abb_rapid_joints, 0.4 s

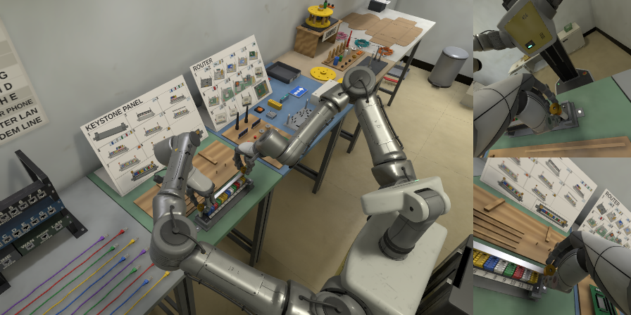R joints 115 59 -112 130 62 -67 113, 609 -132 91, 0 0 -100, 98 -19 0, 23, tips 15 28 134, 25 66 134, 7 68 135, -11 47 60. L joints 96 41 -79 76 138 -100 -104, 610 102 90, 0 0 -100, 95 31 0, 15, tips 16 -35 133, 27 -73 136, 5 -58 132, -11 -47 60. Torso joints 585. Base. Camera 122 562 995, 43 -57 -71, -77 -64 5
T_ROB_R: MoveAbsJ [114.6,58.9,-112.1,129.8,62.1,-66.5,113.4], vmax, fine, tool0;
T_ROB_R: g_MoveTo 23.3;
T_ROB_R: Set_thumb [14.8,27.7,134.4];
T_ROB_R: Set_index [25.5,65.9,134.4];
T_ROB_R: Set_middle [7.4,68.5,134.6];
T_ROB_R: Set_ring [-10.9,47.1,60.0];
T_ROB_L: MoveAbsJ [96.1,41.3,-79.0,76.4,138.0,-100.5,-104.3], vmax, fine, tool0;
T_ROB_L: g_MoveTo 14.7;
T_ROB_L: Set_thumb [16.0,-34.5,132.8];
T_ROB_L: Set_index [26.6,-72.8,135.9];
T_ROB_L: Set_middle [5.5,-58.0,131.7];
T_ROB_L: Set_ring [-10.7,-47.1,60.2];
Set_torso [585.3];
Set_base [0.0,0.0,0.0];

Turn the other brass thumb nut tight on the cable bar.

T_ROB_R: MoveAbsJ [112.9,67.3,-114.5,127.8,61.8,-38.9,71.6], vmax, fine, tool0;
T_ROB_R: g_MoveTo 27.3;
T_ROB_R: Set_thumb [14.8,26.8,133.7];
T_ROB_R: Set_index [25.4,69.2,134.4];
T_ROB_R: Set_middle [7.4,71.8,134.6];
T_ROB_L: MoveAbsJ [96.0,41.8,-79.2,76.6,138.4,-99.9,-103.2], vmax, fine, tool0;
T_ROB_L: g_MoveTo 33.1;
T_ROB_L: Set_thumb [15.0,-27.5,132.8];
T_ROB_L: Set_index [25.4,-75.8,135.1];
T_ROB_L: Set_middle [7.4,-79.4,135.4];
T_ROB_L: Set_ring [-10.7,-43.4,68.3];
Set_base [0.0,0.1,0.1];
